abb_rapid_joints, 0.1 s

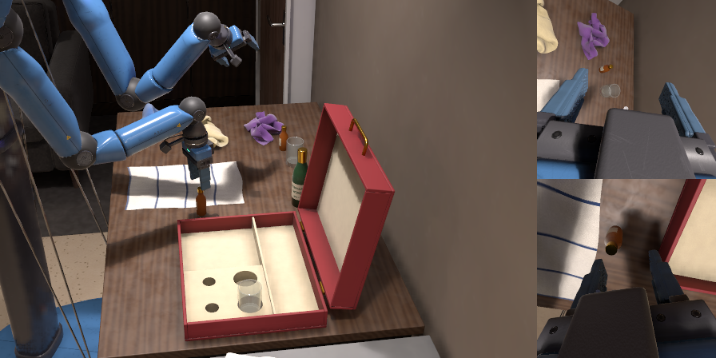R joints -40 16 86 0 -99 0, 438 85 133, 5 3 -100, 64 -77 0, 56. L joints -1 16 125 -52 -108 79, 504 374 409, 27 74 -62, 85 11 51, 94. Torso joints 800. Base. Camera 853 -1522 1172, -11 84 -53, 99 14 1
T_ROB_R: MoveAbsJ [-40.2,16.1,86.0,-0.2,-98.8,0.2], vmax, fine, tool0;
T_ROB_R: g_MoveTo 56.0;
T_ROB_L: MoveAbsJ [-1.1,15.8,124.8,-51.8,-108.4,79.4], vmax, fine, tool0;
T_ROB_L: g_MoveTo 94.0;
Set_torso [800.1];
Set_base [0.0,0.0,0.0];

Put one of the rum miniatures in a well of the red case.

T_ROB_R: MoveAbsJ [-42.4,17.7,82.3,0.2,-97.0,0.5], vmax, fine, tool0;
T_ROB_L: MoveAbsJ [-1.2,15.8,124.8,-51.9,-108.5,79.4], vmax, fine, tool0;
Set_base [-0.2,0.1,0.0];
